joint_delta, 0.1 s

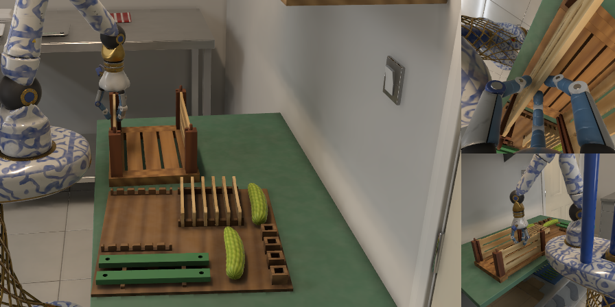R joints -34 10 5 133 1 38 38, 305 203 152, -2 2 -100, 100 1 -2, 23, tips 0 -20 146, 17 10 146, -16 10 146. Torso joints 572. Base. Camera 345 -1760 956, 15 89 -43, 99 -15 2

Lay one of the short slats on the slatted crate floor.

R503472501489503539496502t500499500i501500501m499500500 B500500500
